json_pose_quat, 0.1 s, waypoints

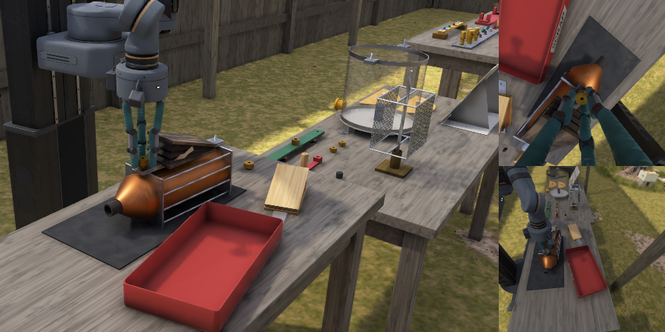R 382 -286 144, 0 0 -100, -37 -93 0, 25. Base. Camera 994 -1245 638, -33 85 -40, 92 39 6
{"arm": {"position": [0.382, -0.286, 0.144], "rotation": [0.002, -0.982, 0.190, 0.002], "gripper": 0.025}, "base": [0.000, 0.000, 0.000]}

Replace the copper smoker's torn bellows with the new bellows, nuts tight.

{"arm": {"position": [0.383, -0.286, 0.144], "rotation": [0.002, -0.998, 0.064, 0.002], "gripper": 0.016}}
